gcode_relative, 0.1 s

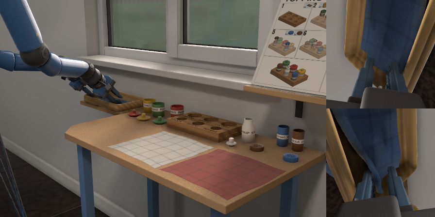R 652 -27 46, 72 0 -69, 69 1 72, 24. L 646 163 54, 72 -1 -70, -70 0 -72, 24. Base. Camera -380 -1446 447, 66 71 -25, 73 -68 -1

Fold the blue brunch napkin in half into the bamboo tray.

T1 G91 G1 X-4.9 Y0.1 Z4.9
T2 G91 G1 X-5.2 Y-0.4 Z5.3
